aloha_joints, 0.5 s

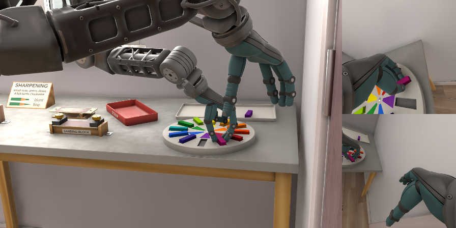R joints -48 31 32 144 49 -65 -9, 301 -354 217, 0 -1 -100, 96 29 0, 96, tips 15 -12 123, 21 106 124, 4 106 125, -13 107 122. L joints 5 13 -59 101 -21 -73 60, 369 -26 34, -1 0 -100, -100 5 1, 14, tips 15 -31 124, 24 -60 125, 7 -59 125, -10 -42 60. Torso joints 531. Base. Camera -27 -1016 428, 25 92 -30, 96 -27 -4
[0.079, 0.222, -1.021, 1.764, -0.366, -1.272, 1.055, 0.14, 0.015, -0.031, 0.124, 0.024, -0.060, 0.125, 0.007, -0.059, 0.125, -0.010, -0.042, 0.060, -0.832, 0.534, 0.552, 2.511, 0.856, -1.139, -0.153, 1.00, 0.015, -0.012, 0.123, 0.021, 0.106, 0.124, 0.004, 0.106, 0.125, -0.013, 0.107, 0.122, 0.531, 0.000, 0.000, 0.000]

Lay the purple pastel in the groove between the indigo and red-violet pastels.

[0.079, 0.222, -1.020, 1.773, -0.363, -1.280, 1.051, 0.23, 0.015, -0.027, 0.124, 0.024, -0.065, 0.125, 0.007, -0.063, 0.125, -0.010, -0.042, 0.060, -0.832, 0.534, 0.552, 2.511, 0.856, -1.139, -0.153, 1.00, 0.015, -0.012, 0.123, 0.021, 0.106, 0.124, 0.004, 0.106, 0.125, -0.013, 0.107, 0.122, 0.531, 0.000, 0.000, 0.000]
